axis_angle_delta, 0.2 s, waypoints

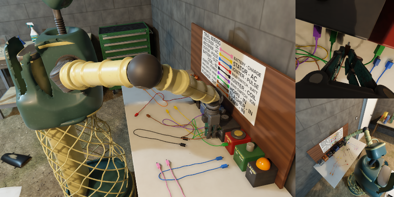R 752 -383 57, 0 1 -100, 2 -100 -1, 13. Base. Camera 355 -1246 850, 8 86 -51, 99 -14 -9

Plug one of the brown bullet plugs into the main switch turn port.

position: 0.8 -0.2 -0.2; rotation: -0.60 -0.80 -0.09 0.5; gripper: 0.0
base: 0.0 0.0 0.0
